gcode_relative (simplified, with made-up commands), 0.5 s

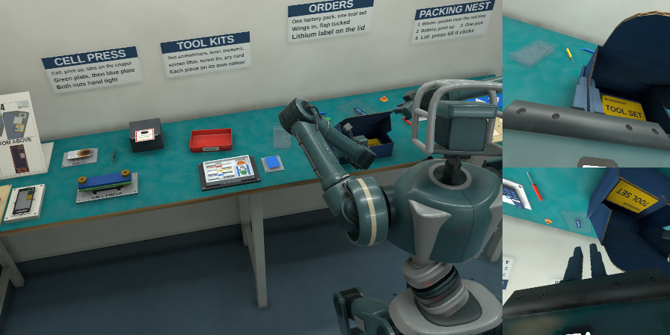R 525 -110 180, 74 19 -64, -47 83 -30, 14. L 520 101 95, 95 3 -31, 4 -100 3, 1. Base. Camera -745 609 1119, 75 -11 -65, -18 -98 -5

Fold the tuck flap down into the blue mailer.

T1 G91 G1 X9.2 Y17.3 Z20.4 A-9.7 B10.1 C12.5 S31.2
T2 G91 G1 X0.0 Y0.0 Z0.0 A0.0 B0.0 C0.0 S2.6
